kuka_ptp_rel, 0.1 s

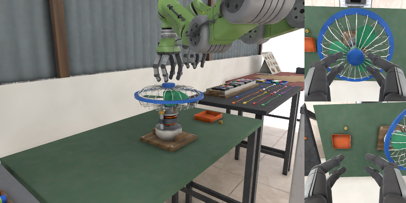R joints 9 -30 92 56 107 162 9, 447 -253 1049, 0 0 -100, 1 100 0, 49, tips 18 -33 147, 18 33 147, -18 33 147, -18 -33 147. L joints -30 -25 81 60 112 158 51, 409 5 1021, 0 0 -100, 1 100 0, 58, tips 18 37 147, 18 -37 147, -18 -37 147, -18 37 147. Torso joints 799. Base. Camera -148 732 1143, 65 -73 -23, -75 -66 -1

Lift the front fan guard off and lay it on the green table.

R: PTP_REL {A1 0.00, A2 0.07, A3 -0.12, A4 0.04, A5 0.03, A6 -0.03, A7 0.03}
R: GRIP(50.0)
L: PTP_REL {A1 0.05, A2 0.08, A3 -1.21, A4 0.64, A5 1.11, A6 -1.29, A7 1.05}
L: GRIP(49.5)
L: SET_thumb({thumb_x 0.0, thumb_y -2.0, thumb_z 0.0})
L: SET_index({index_x 0.0, index_y 2.0, index_z 0.0})
L: SET_middle({middle_x 0.0, middle_y 2.0, middle_z 0.0})
L: SET_ring({ring_x 0.0, ring_y -2.0, ring_z 0.0})
